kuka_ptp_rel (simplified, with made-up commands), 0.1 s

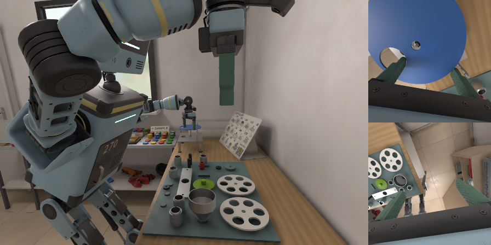R joints 155 34 -103 53 110 -115 20, 569 -348 494, 0 0 -100, 0 -100 0, 110. L joints 140 105 -107 95 -95 96 -138, 312 662 180, 0 0 -100, 78 -62 0, 98. Torso joints 399. Base. Camera 563 -689 517, -21 96 -21, 98 20 -4

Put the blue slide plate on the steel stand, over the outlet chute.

L: PTP_REL {A1 -0.17, A2 0.19, A3 -0.16, A4 0.29, A5 -0.03, A6 -0.32, A7 0.12}
L: GRIP(88.0)
